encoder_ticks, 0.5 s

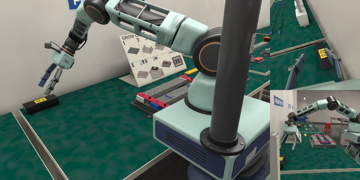R joints -25 67 -38 62 85 72 62, 702 256 918, 12 66 -74, 99 -8 8, 80. Torso joints 371. Base. Camera -252 499 1302, 71 -56 -43, -64 -77 -5
1766,2812,1610,2753,3012,2873,2751,80,371,0,0,2048

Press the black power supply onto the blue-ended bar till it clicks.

1807,2894,1649,2613,3040,2851,2698,80,371,0,0,2048
